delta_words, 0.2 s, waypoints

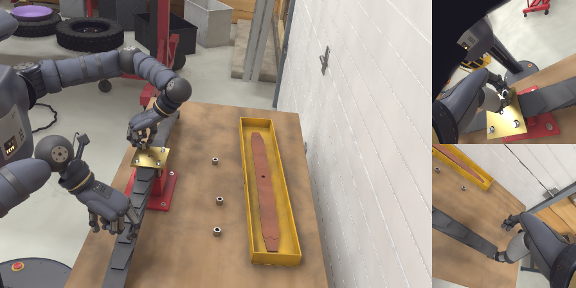R -167 692 715, 0 100 0, 99 0 -10, 61, tips 15 9 125, 24 85 126, 6 85 126, -10 40 66, -22 39 60. L -164 744 1149, 0 100 -1, 100 0 6, 10, tips 15 -33 124, 23 -61 125, 6 -56 124, -10 -43 56, -22 -42 51. Base. Camera 892, 5 53 85, 100 -8 0

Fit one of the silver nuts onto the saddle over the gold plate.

R left 1t500500500i500499500m500500500l501500499 L near 1 cw 30 tipright 1 close 10t502484495i498511496m500505498r500500500l501501501 B500500500
